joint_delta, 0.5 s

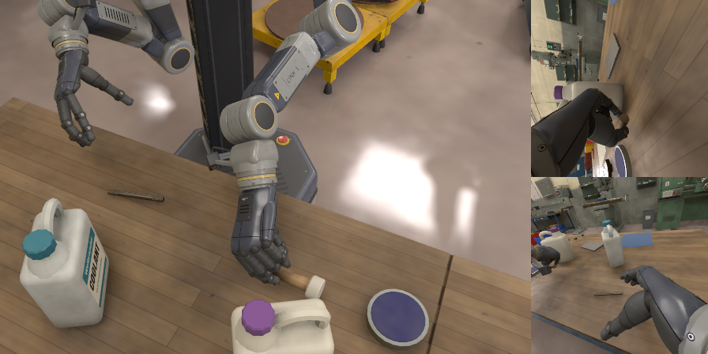R joints 37 -9 30 137 54 -92 14, 333 -325 118, 51 51 -70, 73 -68 3, 96, tips 15 -12 123, 21 106 124, 4 106 125, -13 107 122, -28 104 102. L joints -24 70 -50 27 10 -49 -2, 709 -116 57, 46 41 -79, -67 74 0, 7, tips 15 -31 124, 15 -62 125, 7 -44 69, -10 -41 61, -21 -40 55. Torso joints 441. Camera 1066 -250 705, -63 20 -75, 31 95 -1

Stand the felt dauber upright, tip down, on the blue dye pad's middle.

L527490513551498477533493t500497499i500503499m500500500r500500500l500500500
